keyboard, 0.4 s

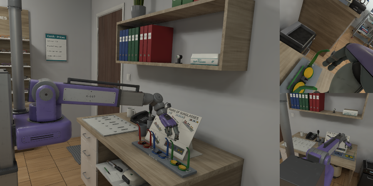R 203 427 1178, 13 99 9, 54 1 -84, 55, tips 15 12 122, 24 82 123, 7 82 123, -9 31 78, -18 32 70. Base. Camera 618, 1 15 99, 100 -4 0

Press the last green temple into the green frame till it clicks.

> d7 s10 x1
